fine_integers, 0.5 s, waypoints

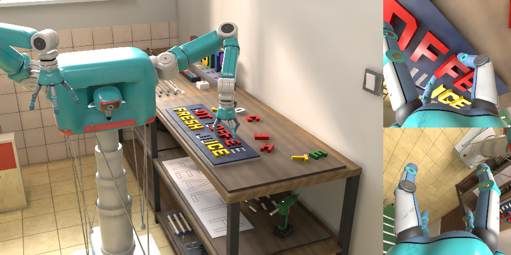R 359 -217 323, 0 0 -100, 0 100 0, 126, tips 0 -73 123, 72 0 123, 0 72 123, -72 0 123. L 248 471 49, 1 -1 -100, 5 100 -1, 55, tips 0 34 123, 98 0 106, 0 -35 124, -98 0 106. Base. Camera 1844 -268 844, -86 31 -40, 35 94 -2
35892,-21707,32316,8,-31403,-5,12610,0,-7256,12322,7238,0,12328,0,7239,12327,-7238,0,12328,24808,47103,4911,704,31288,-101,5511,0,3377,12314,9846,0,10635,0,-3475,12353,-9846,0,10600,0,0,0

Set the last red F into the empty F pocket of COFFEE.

35878,-21705,32316,8,-31410,-3,12610,0,-7253,12323,7235,0,12329,0,7235,12329,-7235,0,12329,24812,47100,4213,705,31295,-103,4067,0,2410,12032,9853,0,10627,0,-2109,11983,-9853,0,10592,17,0,-3
